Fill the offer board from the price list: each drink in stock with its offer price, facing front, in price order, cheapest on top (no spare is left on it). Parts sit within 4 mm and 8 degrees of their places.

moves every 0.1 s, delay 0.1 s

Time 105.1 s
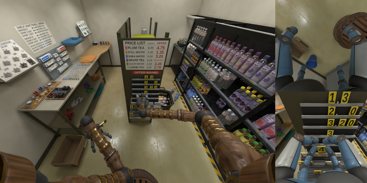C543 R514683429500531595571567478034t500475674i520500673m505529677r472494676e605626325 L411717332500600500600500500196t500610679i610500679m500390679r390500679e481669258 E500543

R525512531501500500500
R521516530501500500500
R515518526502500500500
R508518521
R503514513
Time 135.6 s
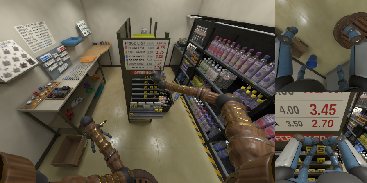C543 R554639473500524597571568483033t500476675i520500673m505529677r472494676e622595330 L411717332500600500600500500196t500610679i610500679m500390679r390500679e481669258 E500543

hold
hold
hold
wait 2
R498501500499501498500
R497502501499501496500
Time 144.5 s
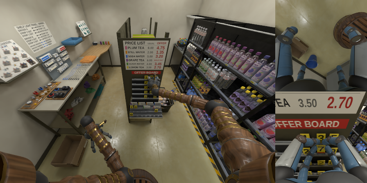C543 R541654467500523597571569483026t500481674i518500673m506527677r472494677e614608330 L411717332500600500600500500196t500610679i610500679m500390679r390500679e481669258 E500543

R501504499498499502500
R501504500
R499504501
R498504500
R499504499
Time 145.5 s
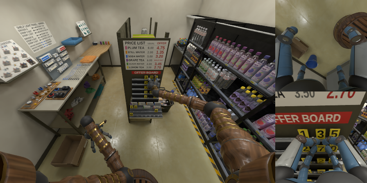C543 R541659468499525597570570483026t500481674i518500673m506527677r472494677e614611329 L411717332500600500600500500196t500610679i610500679m500390679r390500679e481669258 E500543

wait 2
Rt500498501i502500501m496493497r507504497
R499497497t500492503i508500503m496500499r501504499
R499496494t500485504i516500505m496507501r494504501
R499495490t500489504i512500505m496505502r496504502
R494499484499500500500t500490502i511500503m495508502r493504502
R486505479m497505502
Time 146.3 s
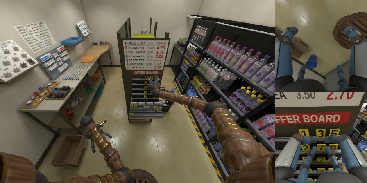C543 R541658465499525597570570483043t500469678i530500677m502531677r469498678e615611328 L411717332500600500600500500196t500610679i610500679m500390679r390500679e481669258 E500543

R478513475498500499500
R472519473t500499500m500501500
R467524471498500499500
R464527470
R464527471499501500500
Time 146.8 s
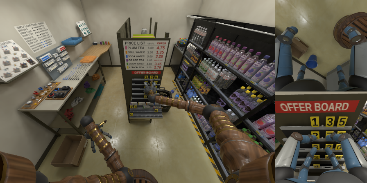C543 R529667452499528596570568481052t500464679i535500679m500536679r464500679e612616327 L411717332500600500600500500196t500610679i610500679m500390679r390500679e481669258 E500543

R464529472498500500500
R465529473498500500500
R465529473
R464529473499500499500
R464530474498500499500
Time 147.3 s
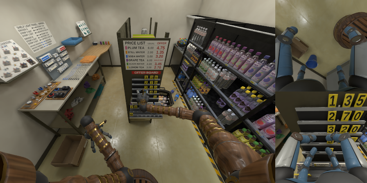C543 R511683438499531595570568479052t500464679i535500679m500536679r464500679e600628326 L411717332500600500600500500196t500610679i610500679m500390679r390500679e481669258 E500543

R465531474498500500500
R465531475498501500500
R466531476
R467530478498500500500
R473526483
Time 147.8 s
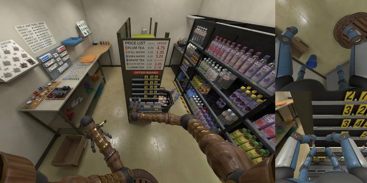C543 R490702423500534594571567476052t500464679i535500679m500536679r464500679e579640324 L411717332500600500600500500196t500610679i610500679m500390679r390500679e481669258 E500543

R479521488498500500500
R487515493498500500500
R493510497
R498505499499500500500
hold
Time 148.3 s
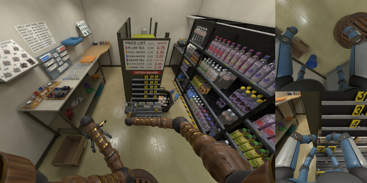C543 R482711419500537593571566474052t500464679i535500679m500536679r464500679e572643323 L411717332500600500600500500196t500610679i610500679m500390679r390500679e482669258 E500543

hold
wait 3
R501499499
hold
hold
hold
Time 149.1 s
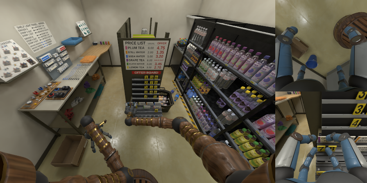C543 R482712419500537593571566473052t500464679i535500679m500536679r464500679e572643323 L411717332500600500600500500196t500610679i610500679m500390679r390500679e481669258 E500543

R500502505
R501505510500499499500
R501506510
R501504507t500503500i498500500m500498500r504500500
R501502503t500502499i498500499m500498499r503500498
R501500500t500505498i493500498m500494498r508500497
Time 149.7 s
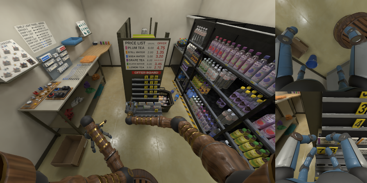C543 R482714423500537593571565474051t500465679i535500679m500535679r464500679e569642323 L411717332500600500600500500196t500610679i610500679m500390679r390500679e481669258 E500543

R501500499t500504498i493500497m500493497r508500496
Ri494500498r507500498
R500500498t500503499i496500498m499493497r507501497
Ri496500498m499493497r507502497
R500498496502500500500t500503499i496500498m498492497r508502497
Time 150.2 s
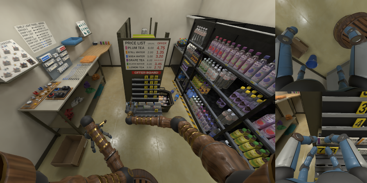C543 R482715424500537593571565474043t500470677i528500676m502532677r470498677e569643323 L411717332500600500600500500196t500610679i610500679m500390679r390500679e481669258 E500543

R500495495505500500500t500503499i496500499m498491497r508503497
R500491496505500500500t500503499i496500499m497490496r509503496
R501486497504500500500t500503499i496500499m496490496r510504496
R502478498503500500500
R503472499t500501499r509505496
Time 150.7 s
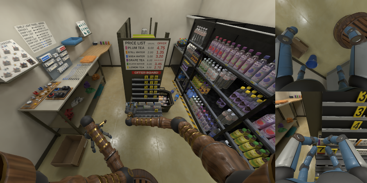C543 R482710422500531595571567478035t500475675i521500674m505529677r472495676e571643323 L411717332500600500600500500196t500610679i610500679m500390679r390500679e481669258 E500543

R508464500501500500500
R515459501
R523459503502500500500
R530464505
R536471507
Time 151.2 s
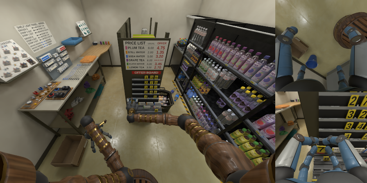C543 R488692423499530596571567480035t500475674i520500673m505529677r473495676e582637326 L411717332500600500600500500196t500610679i610500679m500390679r390500679e481669258 E500543

R541477509502501500500
R544484510
R545490511
R545496512501500500500
R544500513502500500500
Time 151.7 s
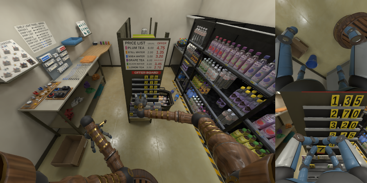C543 R510682428500528596571567480035t500475674i520500673m505529677r473495676e602631323 L411717332500600500600500500196t500610679i610500679m500390679r390500679e481669258 E500543

R543504515
R542509516501500500500
R540513519501500500500
R535518520501500500500
R526519519501500500500
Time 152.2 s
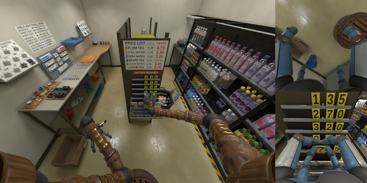C543 R533685437500525597571568482035t500475674i520500673m505529677r473495676e615627319 L411717332500600500600500500196t500610679i610500679m500390679r390500679e481669258 E500543

R515517517501500500500
R506513512501500500500
R501508507
R500503502
hold
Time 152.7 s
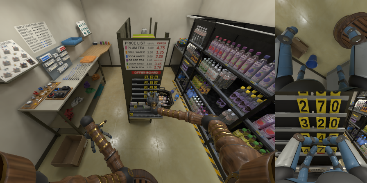C543 R541694446500524597571568483035t500475674i520500673m505529677r473495676e613629318 L411717332500600500600500500196t500610679i610500679m500390679r390500679e481669258 E500543

hold
hold
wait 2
R498498499
R498498500
hold
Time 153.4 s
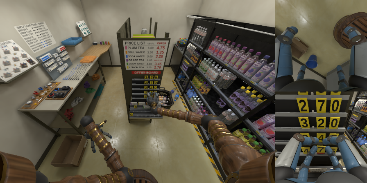C543 R541694446500524597571568483035t500475674i520500673m505529677r473495676e612629318 L411717332500600500600500500196t500610679i610500679m500390679r390500679e481669258 E500543

hold
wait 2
R499500499500500498500
R498501499499501496500
R498502500
R499503501
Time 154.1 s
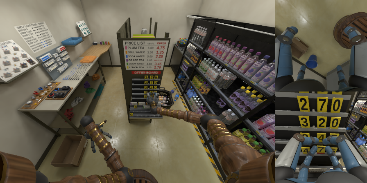C543 R541695446501525597573566482035t500475674i520500673m505529677r473495676e611629319 L411717332500600500600500500196t500610679i610500679m500390679r390500679e481669258 E500543

R500504500
R499504499
R499506499
R499506499
R499504498
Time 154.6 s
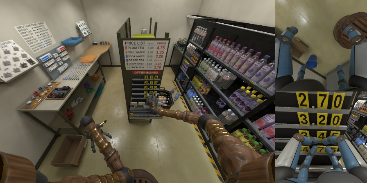C543 R541698447502525597573566482035t500475674i520500673m505529677r473495676e610630320 L411717332500600500600500500196t500610679i610500679m500390679r390500679e481669258 E500543

hold
hold
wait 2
Rt500499501i502500500m496492497r506504497
R499497498t500495502i507500502m496498499r500504499
R499496494t500490504i514500505m496505502r493504502
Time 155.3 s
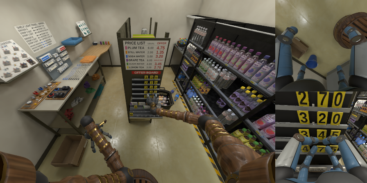C543 R541699447502525597573566482036t500474675i522500674m505529677r472495676e609630319 L411717332500600500600500500196t500610679i610500679m500390679r390500679e481669258 E500543

R499495490t500490503i514500505m496507502r492504502
R497495482502500500500t500488503i515500504m496513502r486505503
R495496475504500501500t500486501i515500502m498515501r485502502
R489500467505499501500t500484501i517500501m499517501r483501501
R485503463506500501500t500483500i518500500m500517500r483500500e499520482
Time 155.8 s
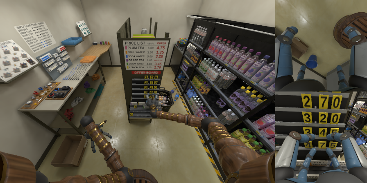C543 R539697438501522598573567484068t500456679i542500679m500543679r457500679e613632316 L411717332500600500600500500196t500610679i610500679m500390679r390500679e481669258 E500543

R481507462506500501500t500483500i519500500m500518500r482500500e494522482
R480510463505500500500t500482500i519500500m500518500r481500500e491521484
R481512468505500500500i514500500m500514500e488519488
R484514476506500501500
R489513487506500501500
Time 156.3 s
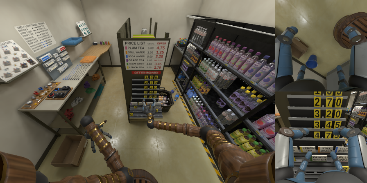C543 R529703419500511599572569492118t500431679i568500679m500569679r432500679e609644306 L411717332500600500600500500196t500610679i610500679m500390679r390500679e481670259 E500543

R494510495505500501500
R497505499
hold
R500499499
hold
hold
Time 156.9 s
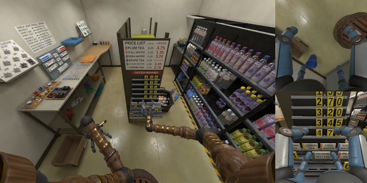C543 R528706418500507600571570495120t500431679i569500679m500570679r431500679e606647305 L411717332500600500600500500196t500610679i610500679m500390679r390500679e481669259 E500543

hold
R499503504
R499506509
R499506509
R499505506t500503500i497500500m500497500r503500500
R500503502t500505500i495500500m500492500r505500500
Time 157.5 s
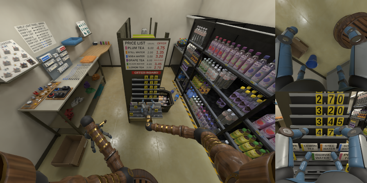C543 R528708421500507600571570495120t500431679i569500679m500570679r431500679e604647307 L411717332500600500600500500196t500610679i610500679m500390679r390500679e481669258 E500543

R500501499t500508500i492500500m500488500r508500500
Rt500511500i489500500m500488500r512500500
R499500499t500513500i488500500m500498500r512500500
R499500499t500511499i488500499m499502499r500501499
Rt500500499i498500499m497494499r503502499
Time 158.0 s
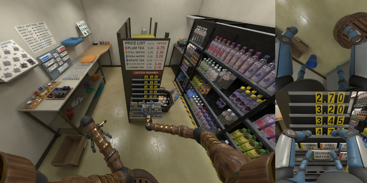C543 R528709422500507600571570495099t500445679i557500679m503563680r439498680e603647307 L411717332500600500600500500196t500610679i610500679m500390679r390500679e481669259 E500543

R500500498t500500498i497500498m497487498r507502498
Ri498500499m498487498
Ri497500499
hold
hold
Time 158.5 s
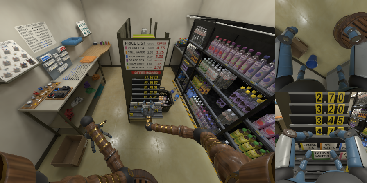C543 R528710421500507600571570495093t500447677i551500677m504559679r438496679e603647307 L411717332500600500600500500196t500610679i610500679m500390679r390500679e481669258 E500543

R500499497504500500500
R499498494507500500500
R499495494505500500500
R500491497503500500500
R500490499
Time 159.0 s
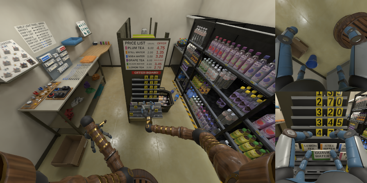C543 R528708420500501600571571500092t500447677i551500677m505559679r438495679e601649306 L411717332500600500600500500196t500610679i610500679m500390679r390500679e481669258 E500543

R499489499
R498484500
R495479502501500500500
R490472507
R483467512501500500500
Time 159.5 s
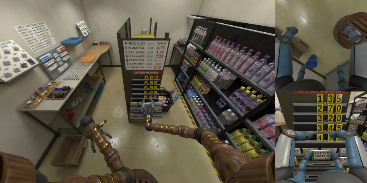C543 R526700421500499600571571500092t500447677i551500677m505559679r438496679e604647307 L411717332500600500600500500196t500610679i610500679m500390679r390500679e481669259 E500543

R476464519502500500500
R471465524
R468467527
R467470529501500500500
R468474530
